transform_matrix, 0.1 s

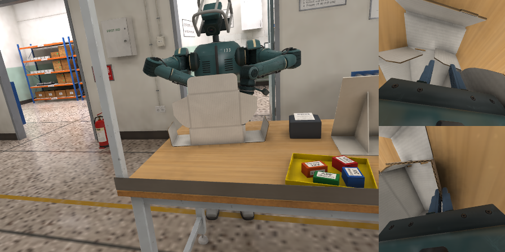R 420 -54 41, 56 1 -83, -83 0 -56, 5. L 552 107 84, 9 -17 -98, 100 -1 10, 37. Base. Camera 1680 51 414, -95 -15 -28, -13 99 -11
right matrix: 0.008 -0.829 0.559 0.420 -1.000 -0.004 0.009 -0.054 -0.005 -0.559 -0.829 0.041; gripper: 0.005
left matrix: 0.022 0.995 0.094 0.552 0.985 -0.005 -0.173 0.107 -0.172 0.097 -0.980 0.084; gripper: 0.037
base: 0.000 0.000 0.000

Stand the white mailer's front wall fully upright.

right matrix: 0.006 -0.913 0.409 0.428 -1.000 -0.004 0.006 -0.054 -0.004 -0.409 -0.913 0.040; gripper: 0.006
left matrix: 0.017 0.998 0.060 0.550 0.986 -0.007 -0.167 0.107 -0.166 0.062 -0.984 0.074; gripper: 0.036
base: 0.000 0.000 0.001
